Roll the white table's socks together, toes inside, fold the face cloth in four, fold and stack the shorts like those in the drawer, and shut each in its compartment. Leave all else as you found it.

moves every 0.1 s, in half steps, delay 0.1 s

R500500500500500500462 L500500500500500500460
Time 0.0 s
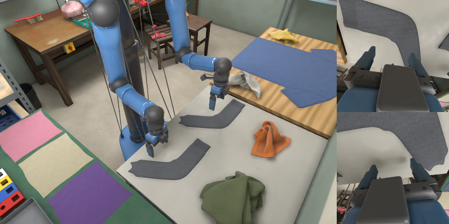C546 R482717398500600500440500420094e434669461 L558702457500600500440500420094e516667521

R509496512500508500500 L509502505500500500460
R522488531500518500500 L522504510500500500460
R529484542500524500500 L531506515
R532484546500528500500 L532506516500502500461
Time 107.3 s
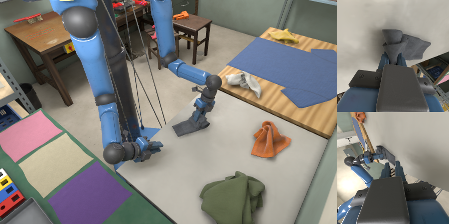C546 R486698388565555551457583465017e423670434 L533719445473595485418469452022e495669513

L496482502514498480500
L500484504516498477500
L501484505515496474500
L501484505515496474500
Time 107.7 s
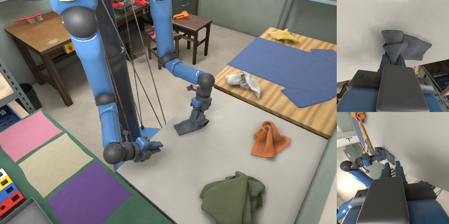C546 R486698388565555551457583465017e423670434 L532716445490599494415489448018e493669514

L501484505516498477500
L501486507516498477500
L505490512516496477500
L509494517515494478500
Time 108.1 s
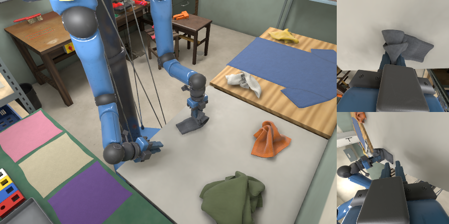C546 R486698388565555551457583465017e423670434 L532713447509599506416511446018e492669513

L509496517514494480500
L508498518515496481500
L508496518516496479500
L509496517515494478500
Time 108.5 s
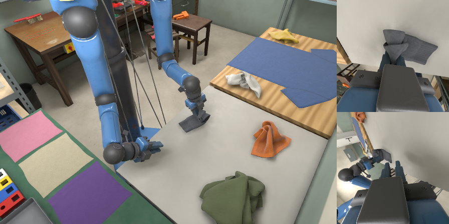C546 R486698388565556551457583465017e423670434 L534712451524595518422530445018e491669513

L509496517514494480500
L510496519514494480500
L512500523517494478500
L516504528520494477500
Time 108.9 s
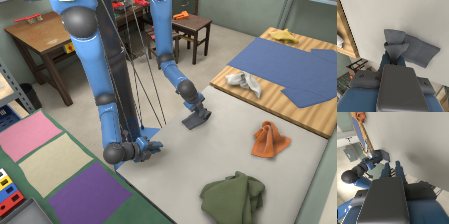C546 R486698388565555551457583465017e423670434 L537711455538588530431548446018e490669513

L518506529519494479500
L515506529517492478500
L515504529518492476500
L515504529520492477500
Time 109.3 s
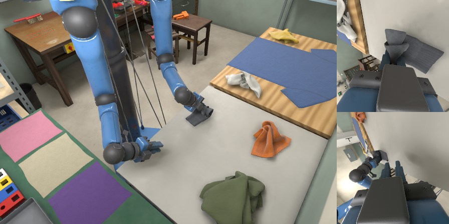C546 R486698388565556551457583465017e423670434 L540712461550575544444567451018e490669513

L515508529518494480500
L518512529517496482500
L518514529516496484500
L516512528515496486500
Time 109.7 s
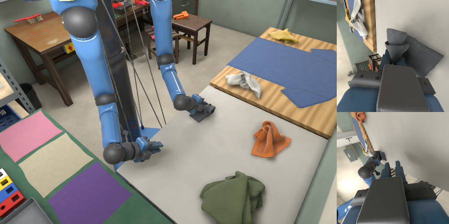C546 R486698388565555551457583465017e423670434 L544715468558559556457581459018e490669512

L511510520511498488500
L507508511507500492500
L504504505
L501502503501500498500
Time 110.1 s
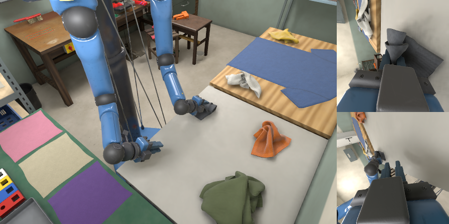C546 R486698388565555551457583465017e423670434 L547717472562550561464586465018e491669511

hold
hold
L496498495499498502500
L490496490
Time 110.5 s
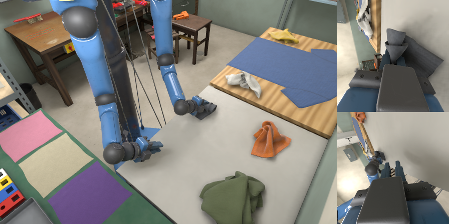C546 R486698388565555551457583465017e423670434 L546717472561550561464586465018e491669511

L488496489496500502500
L489496491
L489496491499500502500
L488496489499498502500
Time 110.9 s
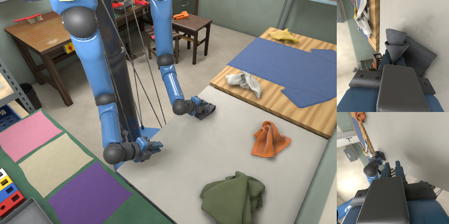C546 R486698388565555551457583465017e423670434 L544716470561552560463585463018e490669511

L488500489
L488504489
L493504492
hold
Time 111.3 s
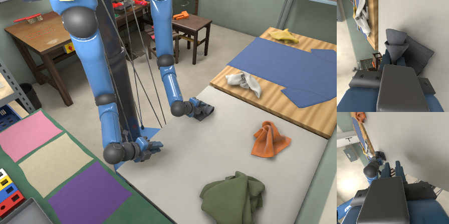C546 R486698388565555551457583465017e423670434 L542716467560553560463585463018e491669508

hold
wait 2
L504490505500500500540
L508482509500500500540
L510480510498500499540
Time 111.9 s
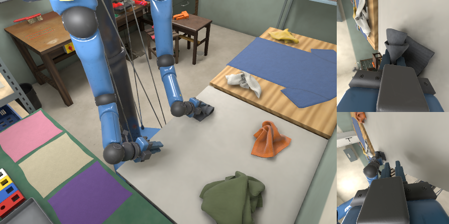C546 R486698388565555551457583465017e423670434 L542716467560553560463585463018e491669508

L509482508498502499540
L506490506500502500532
hold
hold
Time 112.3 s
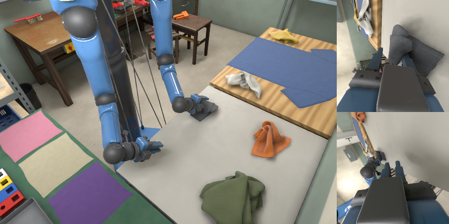C546 R486698388565555551457583465017e423670434 L544712469560553559462585462062e490669511

hold
L500498500
hold
L500500500
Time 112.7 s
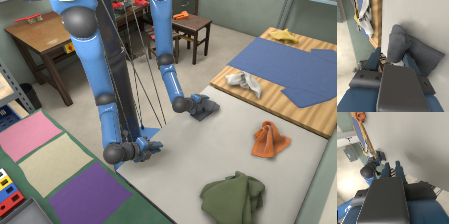C546 R486698388565555551457583465017e423670434 L544712469560553560462585463065e490669511

hold
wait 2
L496494495490500510514
L492488491479500520500
L490488490475500523500
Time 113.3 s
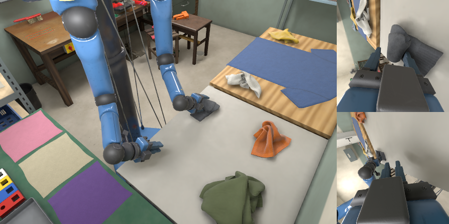C546 R486698388565555551457583465017e423670434 L543711468557560556458580458065e490669512

L488488489475500523500
L488490489476500526500
L490490490476500526500
L491488488477500524500
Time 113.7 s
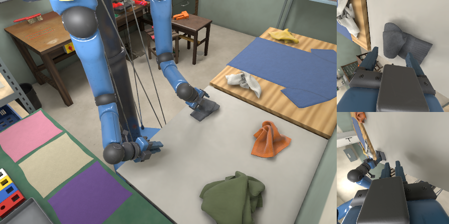C546 R486698388566555551457583465017e423670434 L541709466544579543444562444079e490670516

L490488490478500522500
L495490497478498522500
L504496505479498520500
L509500508480500519500
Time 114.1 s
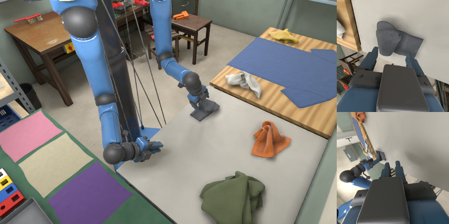C546 R486698388566555551457583465017e423670434 L539707464529591529436540435079e489670518

L510500510482500520500
L510500510481500521500
L511500509479500520500
L509500508480500519500
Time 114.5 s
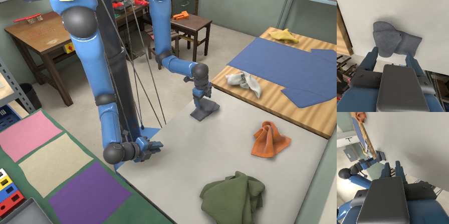C546 R486698388566555551457583465017e423670434 L542707466514598514431519431079e488670520

L508500509480500519500
L510500510480500519500
L511498509479500520500
L509498508479500520500
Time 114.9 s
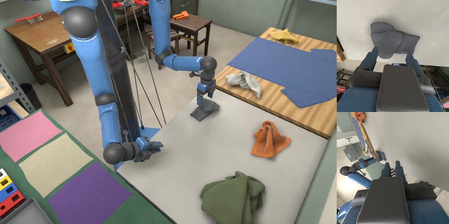C546 R486698388566555551457583465017e423670434 L544707468499600498429498429079e487670521

L508498509483500518500
L506498506490500510500
hold
hold
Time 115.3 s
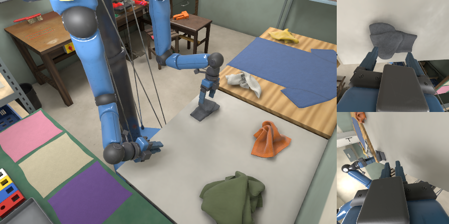C546 R486698388565556551457583465017e423670434 L546707470488598487430482430079e489670520

hold
L508504507493494508496
L515508513485488514500
L518508517482486515500
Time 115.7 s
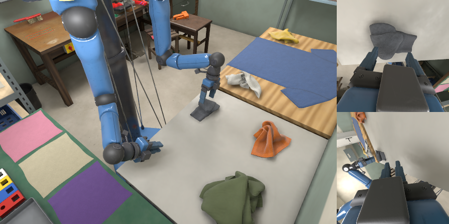C546 R486698388566555551457583465017e423670434 L547707471484597483433477429079e489670520

L516508516480488514500
L517508514480488514500
L517506514482486515500
L519506515482486515500
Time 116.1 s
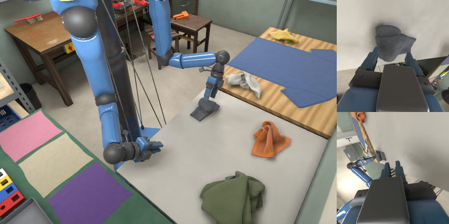C546 R486698388565555551457583465017e423670434 L551709474476591467444459428075e490670520

L517508514482488515500
L508516507483492513500
L501524498485498510500
L498528496485500510500
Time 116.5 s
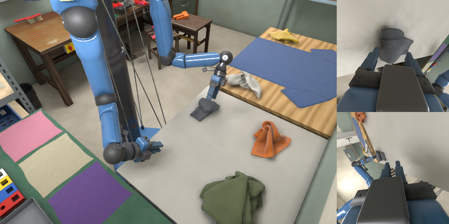C546 R486698388565556551457583465017e423670434 L553712476469583453455444431075e493670519

L496524495486500508500
L493514489493500505500
L489506482
L488500481
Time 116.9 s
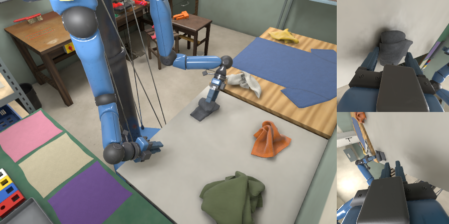C546 R486698388565556551457583465017e423670434 L552716474465577447458436435075e494669519

L488498484
L493498489
L498500496
hold
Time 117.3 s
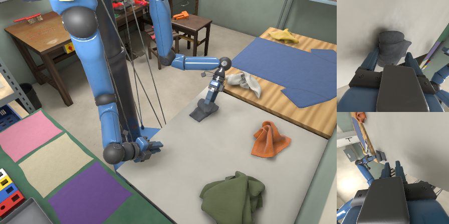C546 R486698388566555551457583465017e423670434 L550716471465577447458436435075e493670519

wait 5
L500500500500500500460
L500500500500500500460
L500500500500500500460
hold
hold
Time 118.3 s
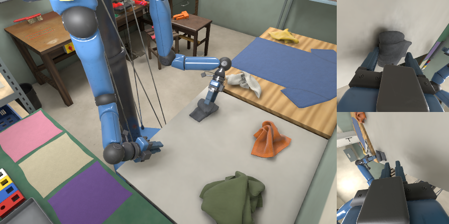C546 R486698388565555551457583465017e423670434 L550717471465577447458436435069e493670519

L500498500500500500460
L500498500500500500490
L500500500500500500490
L500500500500500500490
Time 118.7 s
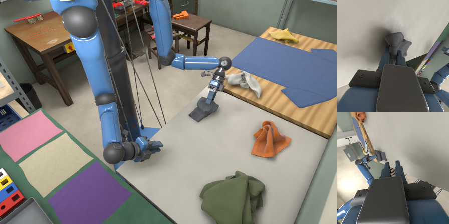C546 R486698388565555551457583465017e423670434 L550716471465577447458436435022e493670519

L500500500500500500490
L499500502500500500490
hold
L500498500500500500493
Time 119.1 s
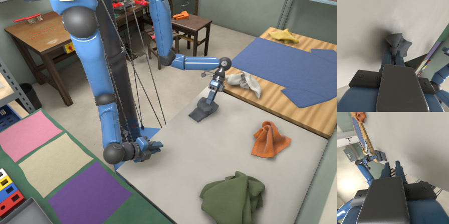C546 R486698388565555551457583465017e423670434 L550717471465577447458436435014e493670519

L500498500500500500493
L500500500500500500493
L500500500500500500494
L500500500500500500494
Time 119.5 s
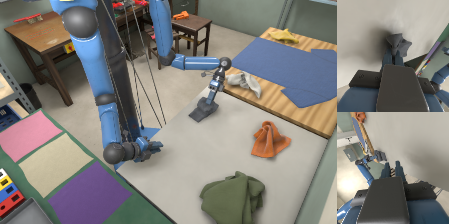C546 R486698388565555551457583465017e423670434 L550716471465577447458436435011e493670519

L500504500500500500494
L501508503
L502510504
L502508504498500499500
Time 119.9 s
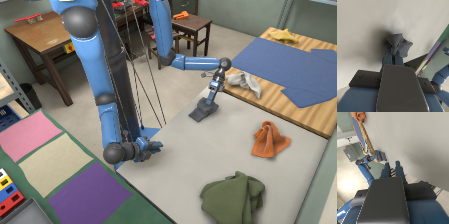C546 R486698388565555551457583465017e423670434 L550718472465577447458436435011e493670519

L501508503
L501510503
L503510502
L503508502
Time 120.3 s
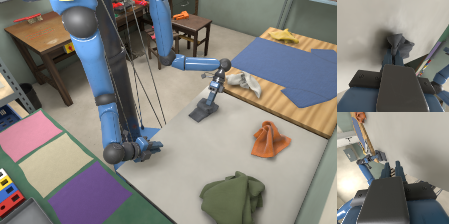C546 R486698388566555551457583465017e423670434 L551720472465576446458436436011e493670519

hold
L500504500
hold
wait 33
L498498499506500497500
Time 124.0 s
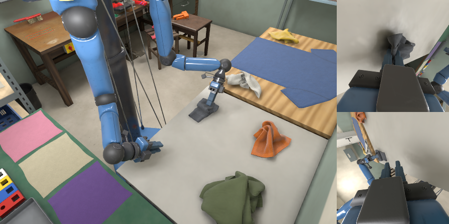C546 R486698388566555551457583465017e423670434 L551720472465576446458435436011e493670519

L498490496513498494500
L496486495515498490500
L496484495515500490500
L494482494519502488500
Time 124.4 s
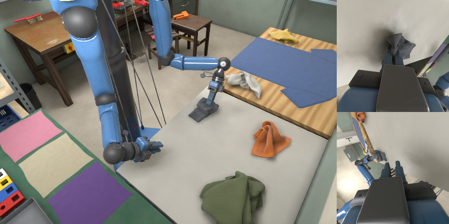C546 R486698388565555551457583465017e423670434 L550718472469583452455444431011e491670520

L493480492522504485500
L491480488525504484500
L490480490525504484500
L490484490523504483500
